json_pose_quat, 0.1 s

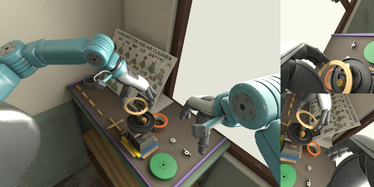R 478 -239 265, 0 0 -100, 76 65 0, 93, tips 15 -7 124, 24 101 126, 7 101 125. L 534 -34 203, -1 1 -100, -64 77 1, 78, tips 15 -1 125, 24 -94 126, 6 -93 125. Base. Camera 160 -263 620, 67 38 -64, 52 -85 4
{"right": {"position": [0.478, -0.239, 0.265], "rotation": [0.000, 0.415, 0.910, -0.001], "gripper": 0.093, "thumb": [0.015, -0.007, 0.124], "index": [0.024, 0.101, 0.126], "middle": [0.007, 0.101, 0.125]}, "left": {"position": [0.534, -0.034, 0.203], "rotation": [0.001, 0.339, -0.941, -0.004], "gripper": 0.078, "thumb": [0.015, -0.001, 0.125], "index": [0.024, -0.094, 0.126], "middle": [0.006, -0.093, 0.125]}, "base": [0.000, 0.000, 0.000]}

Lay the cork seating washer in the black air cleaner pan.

{"left": {"position": [0.531, -0.055, 0.174], "rotation": [0.001, 0.347, -0.938, 0.001], "gripper": 0.063, "thumb": [0.015, -0.007, 0.126], "index": [0.024, -0.092, 0.126], "middle": [0.006, -0.088, 0.124]}}
